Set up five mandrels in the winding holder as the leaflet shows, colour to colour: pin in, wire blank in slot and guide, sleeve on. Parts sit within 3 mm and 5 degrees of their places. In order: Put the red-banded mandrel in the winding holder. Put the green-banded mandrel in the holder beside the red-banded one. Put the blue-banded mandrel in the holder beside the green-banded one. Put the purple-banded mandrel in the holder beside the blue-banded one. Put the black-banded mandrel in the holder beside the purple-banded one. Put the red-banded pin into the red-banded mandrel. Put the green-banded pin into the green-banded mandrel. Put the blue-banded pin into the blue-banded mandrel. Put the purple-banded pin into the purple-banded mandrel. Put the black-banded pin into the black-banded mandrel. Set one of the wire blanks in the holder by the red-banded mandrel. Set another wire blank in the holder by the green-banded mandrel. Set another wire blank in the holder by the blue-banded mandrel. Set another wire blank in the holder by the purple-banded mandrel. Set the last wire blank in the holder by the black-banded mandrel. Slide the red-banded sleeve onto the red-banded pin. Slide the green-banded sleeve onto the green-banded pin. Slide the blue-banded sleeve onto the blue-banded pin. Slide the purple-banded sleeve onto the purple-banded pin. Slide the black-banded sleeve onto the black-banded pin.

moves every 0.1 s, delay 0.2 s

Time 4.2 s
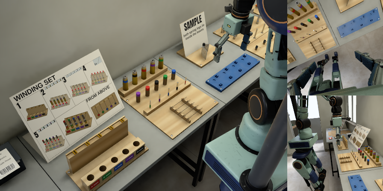C544 R589690508500600499583501555138e591571435

hold
B502497500
B506491500
B511484500
B512482500
B510485500
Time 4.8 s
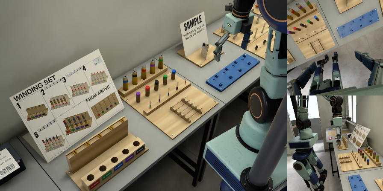C544 R591690512500600499583500555138e593571439

hold
hold
hold
hold
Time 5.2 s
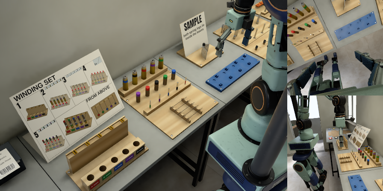C544 R593690516500600499583501555138e595571443

hold
hold
R498500500500500500460
R488503504500500500460
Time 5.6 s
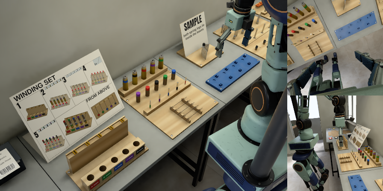C544 R593690516500600499583501555138e594571443

R476505509500499500460
R463508513500498500460
R454510516500497500460
R450511517500497500460
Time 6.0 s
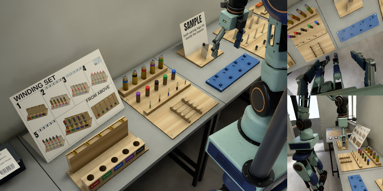C544 R583692519500600499583501556102e591573447

R450511517500497500460
R451510516501497501463
R450510517501497501500
R450510517501497501500
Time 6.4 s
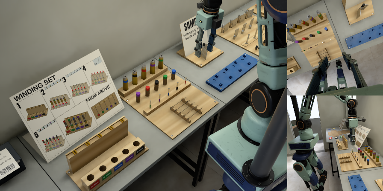C544 R561697526500600499580500560044e583579457

R449511517501497501500
R450511517
R451511517500498500500
R451512517501497500500
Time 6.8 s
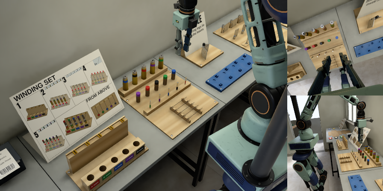C544 R538701534500600499578501563036e572587466

R451513517501496501500
R452516516501497501500
R455521516501497501500
R460529514501497501500
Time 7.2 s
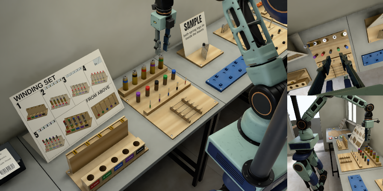C544 R517707541501600499574500567036e560601474

R467534512501498501500
R480531508
R491524504
R498513501
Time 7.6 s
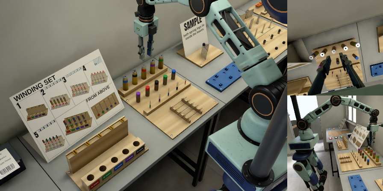C544 R502721545501600499572500569036e550618481

hold
hold
hold
R501509501
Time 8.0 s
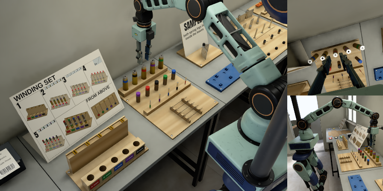C544 R502724546500600500572500569036e550619481

R501517501500499500500
R501519500
R500516500
R500511500
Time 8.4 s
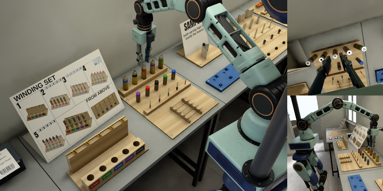C544 R502730546500600499572500570036e549622482

R500507500
R500503500
hold
R500500500
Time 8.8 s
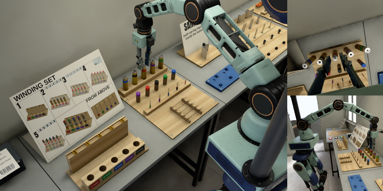C544 R502733546500600500572500570036e549624483

hold
R500500500500500500464
hold
hold
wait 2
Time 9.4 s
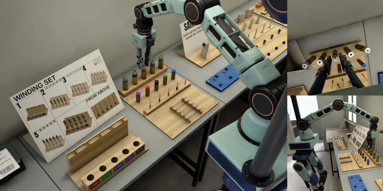C544 R502733546500600500572500570020e549624483

hold
R500498500
R500485500
R500470498
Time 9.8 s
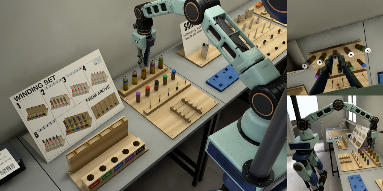C544 R502733546500600500572500570019e549624483

R501462488499502500500
R500462476499505500500
R498468463500506500500
R497477454500506499500
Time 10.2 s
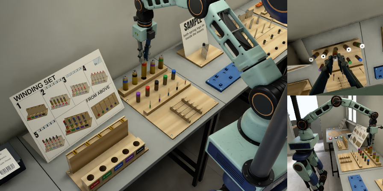C544 R502718541499600499574501567019e551612477

R496484449499506499500
R494488448499507500500
R491490447499507500500
R489490448499506500500
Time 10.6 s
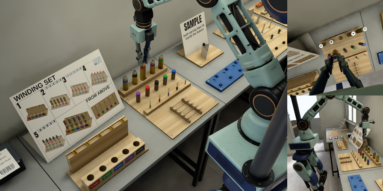C544 R501710519499600500581501559019e553596463

R488490448499506500500
R487489448499507499500
R485489448499507499500
R484490449499507500500
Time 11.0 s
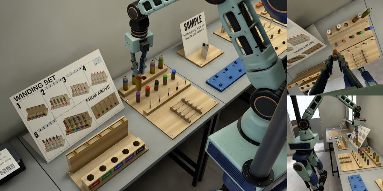C544 R496706496499600500586501551019e553587449

R483490450499506500500
R482490449499506500500
R481491449499507500500
R480492450499507500500
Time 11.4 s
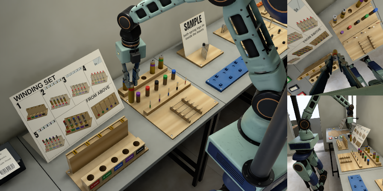C544 R489701473500600500591500542019e553583438

R479493450499506500500
R478494451499506500500
R477495450499507501500
R477497451500507501500
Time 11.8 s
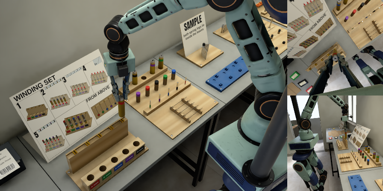C544 R480698451500600499595500532019e551582429

R476499451500506500500
R475501452499506500500
R475504452499507501500
R475507452499507501500
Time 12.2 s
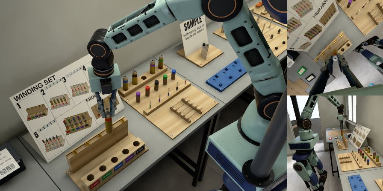C544 R470697429500600499598500522019e546584420

R475513453500506501500
R476521457500506500500
R480531464499506501500
R485537474499505501500
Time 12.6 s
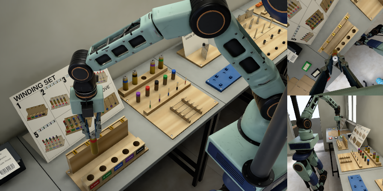C544 R459703409500600500599500512019e536592411

R491532486499503501500
R496523495
R499512499
hold
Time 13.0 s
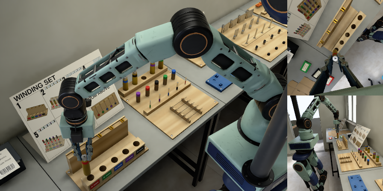C544 R455717401500600499600500507019e529600407

hold
R504505500501500499500
R507510500502500498500
R505511500
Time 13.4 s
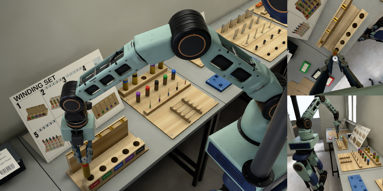C544 R455719401500600499600500507019e529600407

R502510501
R500513501
R500517500
R499520500
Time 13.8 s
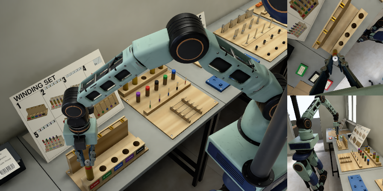C544 R457724401501600500600499507019e527603406

R500520500
R500514500
R500508500
hold
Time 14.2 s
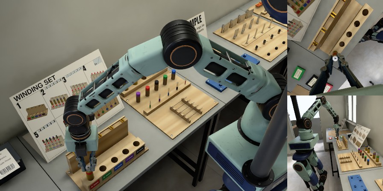C544 R456732401501600500600499507019e524607406

R500501500
hold
hold
R500501500500500500517
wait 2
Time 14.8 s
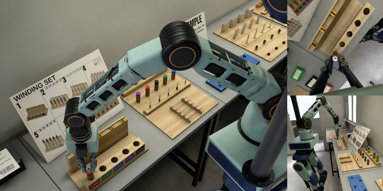C544 R457733401501600500600499507019e524607406

hold
hold
hold
R500494500
R500482500
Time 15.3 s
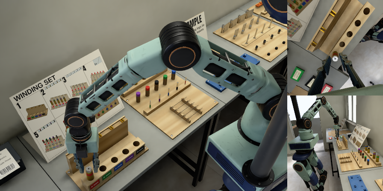C544 R457733401501600500600499507036e524607406

R503474508
R510473522500502500500
R515480536500503500500
R519489545500503500500
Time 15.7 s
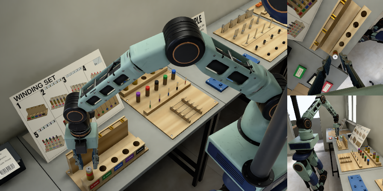C544 R457725404500600500600500507036e528601408

R520498549500503499500
R521500550500503499500
R521500551500503500500
R521500550500503500500
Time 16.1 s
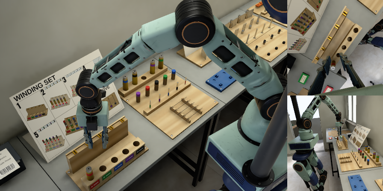C544 R466721424501600500600499502036e534594418

R521501550500503500500
R522501550500503499500
R522500550501503499500
R521500550501503500500
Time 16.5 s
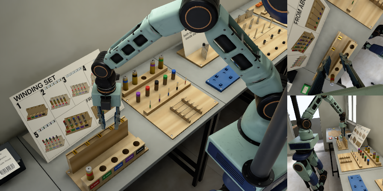C544 R475721446500600500600500497036e538592429

R520500549500503500500
R521500551500504500500
R521500550500503500500
R521500550501503500500
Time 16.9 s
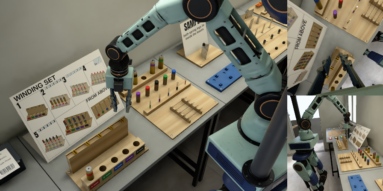C544 R484721468500600500600500492036e541592439

R521500550501503500500
R522500550500503500500
R522500550500504500500
R521500550500504500500
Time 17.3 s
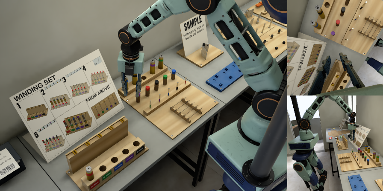C544 R493721490500600500599500488036e545594450

R521501550500503500500
R521501550501503500500
R522500550501503500500
R521500550501503500500
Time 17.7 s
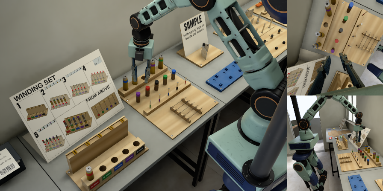C544 R502721513500600499598500483036e548598462

R521500550500503500500
R521500549500503500500
R522500550501503500500
R521501550501503500500
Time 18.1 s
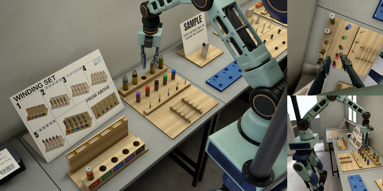C544 R511721535500600499598500478036e552607473

R521502549501503500500
R520505548501503500500
R517509539
R510513524500501500500
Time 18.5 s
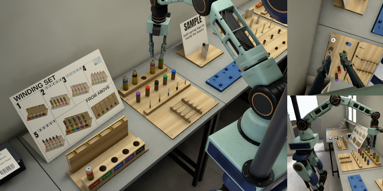C544 R520722557500600499596500474036e556620486

R504511512
hold
R500501500
R500500500
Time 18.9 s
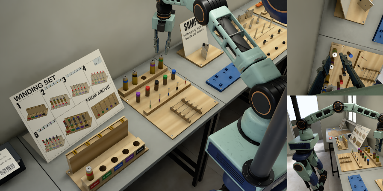C544 R524726566500600499596499472036e557629491

hold
R500504500
R500510500501500501500
R499514500
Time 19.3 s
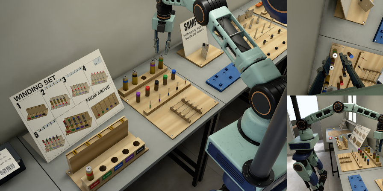C544 R524726567500600499596500472036e557629490

R500514501
R500511500
R500507500
R500504500
